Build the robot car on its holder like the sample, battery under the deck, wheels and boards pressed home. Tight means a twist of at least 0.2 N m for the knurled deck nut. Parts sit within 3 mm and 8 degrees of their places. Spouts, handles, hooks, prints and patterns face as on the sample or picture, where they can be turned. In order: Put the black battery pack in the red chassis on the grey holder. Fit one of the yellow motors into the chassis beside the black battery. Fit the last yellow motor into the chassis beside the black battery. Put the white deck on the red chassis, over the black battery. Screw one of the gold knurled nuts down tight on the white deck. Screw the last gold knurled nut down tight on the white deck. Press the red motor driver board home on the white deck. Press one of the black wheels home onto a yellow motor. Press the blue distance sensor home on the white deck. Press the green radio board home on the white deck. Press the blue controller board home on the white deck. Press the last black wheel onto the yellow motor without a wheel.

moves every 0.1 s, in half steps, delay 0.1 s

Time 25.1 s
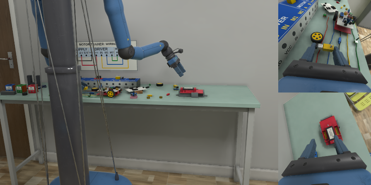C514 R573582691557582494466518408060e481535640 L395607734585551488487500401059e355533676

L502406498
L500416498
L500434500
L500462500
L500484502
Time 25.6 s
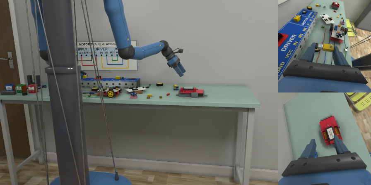C514 R573582691557582495466518408060e481535640 L396586734586550489487500401059e357536664

hold
L500498500
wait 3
B501499496
B503498488
B505496480
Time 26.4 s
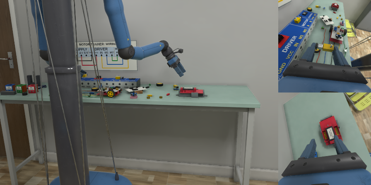C514 R573581691557582494465518408060e481535640 L396585734586550488486500401059e357536664

B507494472
B509492464
B511491456
B513490450
B514488443
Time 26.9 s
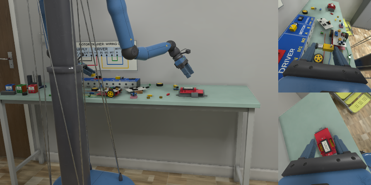C514 R585581674556582488455518413060e488535634 L414585738584550478475500403059e368536673

B515487438
B516486432
B517485428
B518484425
B519483422
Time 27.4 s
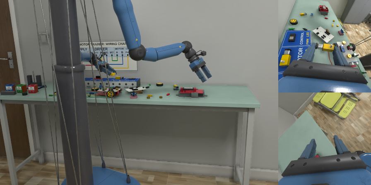C514 R603581635551582474435518426060e499535620 L453585739576550458452500412059e392536688

B520483420
B520483419
B519483418
B519483419
B519483421
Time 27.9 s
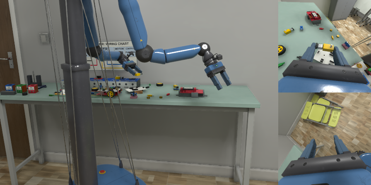C514 R611582577540582459414517452060e509535596 L505585725558550435425500433059e433536697

B519483423
B518484426
B517486430
B515487435
B514488441
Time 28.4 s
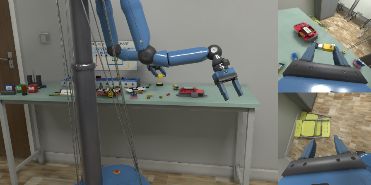C514 R605582533528582450405518476060e510535579 L540585703539550423411500455059e460536695

B513489447
B512490453
B510492460
B508494468
B506495476
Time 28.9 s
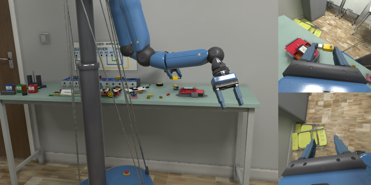C514 R592582501518582446402518495060e508535565 L561585681523550417404500473059e481536689

B504497484
B502499493
hold
hold
hold
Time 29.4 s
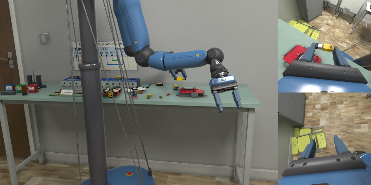C514 R587582493515582445402518500060e507535562 L566585674519550416402500478059e487536686

hold
hold
L508498498504502501500
L515498501509502502500
L521500504517504503500
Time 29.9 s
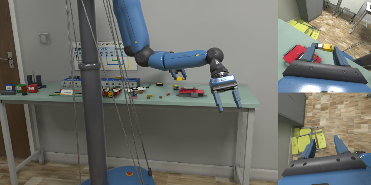C514 R587582494515582445402518500060e507535562 L567585675518552416402500479059e488536687

L524502505526506505500
L524504505532508506500
L524506505534510505500
L522508506534510505500
L518510506534510505500
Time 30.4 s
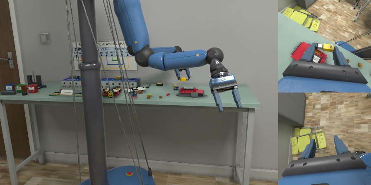C514 R587582494515582445402518500060e507535562 L573586676511571430401500485059e493535687

L516510507536510505500
L516508507536510505500
L514506509535508503500
L512508508535508501500
L510510508535510501500
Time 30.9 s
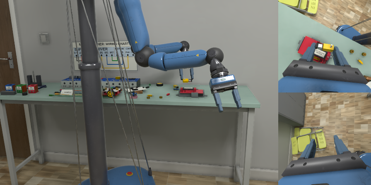C514 R587582494515582445402518500060e507535562 L577588678502590457400500494059e498534685

L510508508535510501500
L508506509535510501500
L508506509535510499500
L506508509535510499500
L504508509535508499500
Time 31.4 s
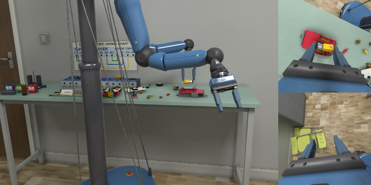C514 R587582494515582445402518500060e507535562 L580591680500600492400500504059e501533680

L504506509534508497500
L502506508534510497500
L500508508536510496500
L500508508536510496500
L499508506534510495500
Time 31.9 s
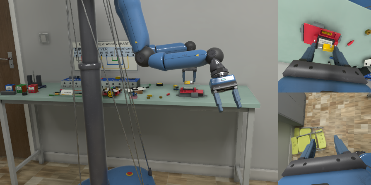C514 R587582494515582445402518500060e507535562 L581593683503597525401500513059e499534675

L499508506529510494500
L497510507525508495500
L497510505522506495500
L497510503514504497500
L498508500508502498500
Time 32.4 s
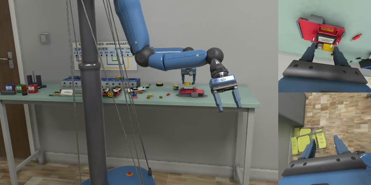C514 R587582494515582445402518500060e507535562 L581596684510588546402500520059e497534673

L498506500
L500502500
hold
hold
hold
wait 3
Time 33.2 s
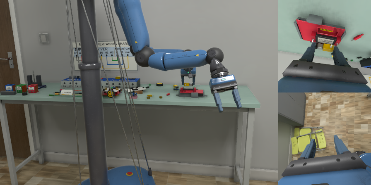C514 R587582494515582445402518500060e507535562 L580597685511586549402500521059e497534673

L498500490
L495504477502500502500
L492510463
L489514457502500500500
L491518467
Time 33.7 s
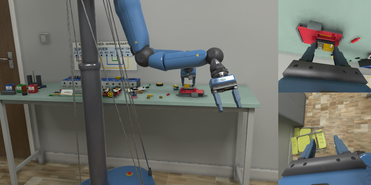C514 R587582494515582445402518500060e507535562 L579598679510586550402500521059e498534671

L495518485
L499516496
L500514498
L500514500
L500514500
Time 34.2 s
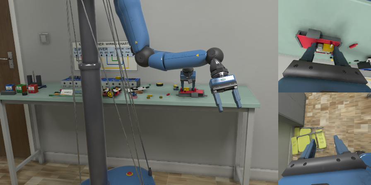C514 R587582494515582445402518500060e507535562 L578603675511586551402500521059e498534670

L500512500
L500510500
hold
hold
L500502500500500500510
L500500500500500500506
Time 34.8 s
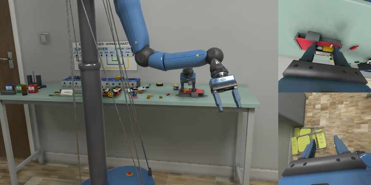C514 R587582494515582445402518500060e507535562 L578605675511585551402500521059e499533669

hold
hold
hold
hold
hold
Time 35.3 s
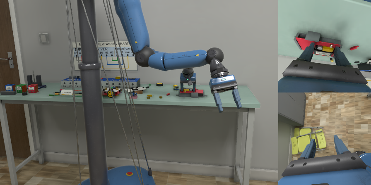C514 R587582494515582445402518500060e507535562 L578606675511585551402500521066e499534669

hold
L500486498
L497476495500498500511
L495476497498494500500
L493480504494490501500
L491484514489482504500
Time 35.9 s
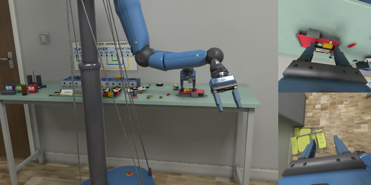C514 R587582494515582445402518500060e507535562 L578601675509586550402500518070e498534670

L487488523485474505500
L485490528482470504500
L484494530482468502500
L486494530482468502500
L486494530480466502500
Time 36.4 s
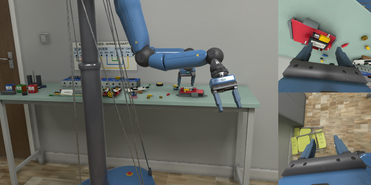C514 R587582494515582445402518500060e507535562 L574598682494594535401497489077e499534674

L486494530480466500500
L488496529481468498500
L488496529481468496500
L488496529481468496500
L488498529481468496500
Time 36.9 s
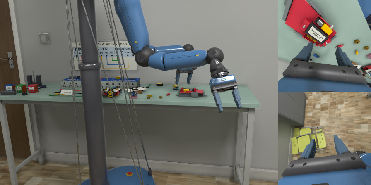C514 R587582494515582445402518500060e507535562 L571597689488598515407495463077e498534678

L490498529482468494500
L492496530482468492500
L490496531482468492500
L490498531484468491500
L492498530483468489500
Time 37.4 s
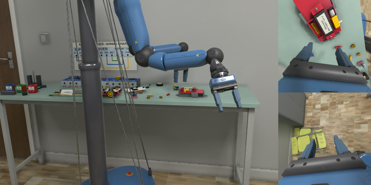C514 R587582494515582445402518500060e507535562 L568596698493600494423491437077e495535683

L494496532485468487500
L493498532485468487500
L493498532485470487500
L495498534486470484500
L495500534488468484500
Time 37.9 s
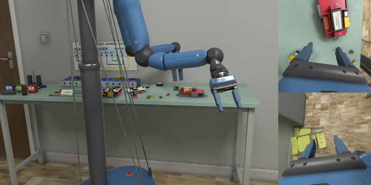C514 R587582494515582445402518500060e507535562 L566596707510597480443488418077e489536685

L493498536488468484500
L493498536490468484500
L495500536492468481500
L496500538492468481500
L494500538492468481500
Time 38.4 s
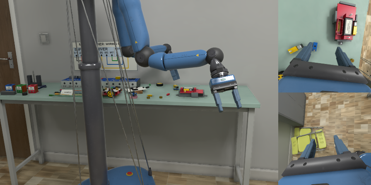C514 R587582494515582445402518500060e507535562 L565596718535591477471486405077e480537684

L494502540494468481500
L494502540497468478500
L494502540497470478500
L494504540498470480500
L495506542500468480500
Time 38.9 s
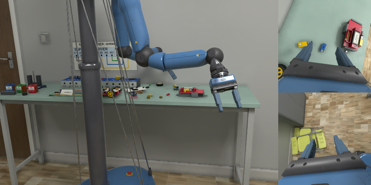C514 R587582494515582445402518500060e507535562 L564596728555582485495485401077e475538681

L493506542502468479500
L493508542504468479500
L492512540504470481500
L493516536505476485500
L494518528506480489500
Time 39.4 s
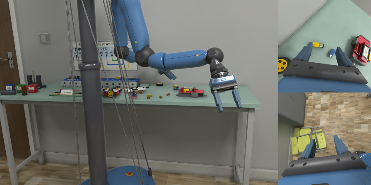C514 R587582494515582445402518500060e507535562 L562599739571570505521485403077e471538677

L496520519502486491500
L498518511501494496500
L499510504502498498500
L500502500
hold
